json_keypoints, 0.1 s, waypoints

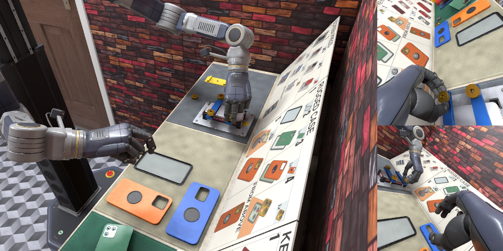R 437 -139 142, 39 35 -85, 63 56 53, 37, tips 15 20 125, 24 73 125, 6 73 125, -10 40 66, -21 39 59. L 561 171 67, 0 1 -100, -32 95 1, 18, tips 15 -30 124, 24 -64 125, 5 -62 125, -10 -42 56, -22 -42 51. Base. Camera 755 -507 635, -34 67 -66, 90 42 -3
{"right": {"points": [389.6, -181.5, 244.4, 418.6, -155.6, 127.3, 455.1, -123.1, 157.6], "thumb": [15.2, 20.2, 124.7], "index": [23.7, 72.7, 125.2], "middle": [6.0, 72.6, 125.2], "ring": [-9.7, 40.1, 66.4], "little": [-21.0, 38.7, 59.4]}, "left": {"points": [561.0, 170.1, 187.5, 554.8, 189.1, 67.7, 566.8, 153.4, 67.3], "thumb": [15.0, -30.1, 123.7], "index": [23.9, -63.8, 125.2], "middle": [5.4, -61.9, 124.5], "ring": [-10.2, -42.5, 56.0], "little": [-21.8, -41.7, 51.0]}, "base": [0.0, 0.0, 0.000]}

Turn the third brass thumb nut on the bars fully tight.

{"right": {"points": [389.2, -181.9, 244.6, 418.2, -155.8, 127.5, 454.5, -123.5, 157.7], "thumb": [14.4, 20.0, 124.7], "ring": [-9.8, 40.9, 66.0], "little": [-20.7, 38.8, 59.4]}, "left": {"points": [560.5, 170.2, 187.2, 561.3, 181.8, 67.2, 558.7, 158.8, 67.2], "thumb": [17.0, -47.7, 118.8], "index": [22.1, -53.2, 121.7], "middle": [6.2, -54.2, 121.5], "ring": [-10.5, -41.9, 56.6], "little": [-21.4, -41.5, 51.3]}, "base": [-0.3, 0.4, 0.000]}
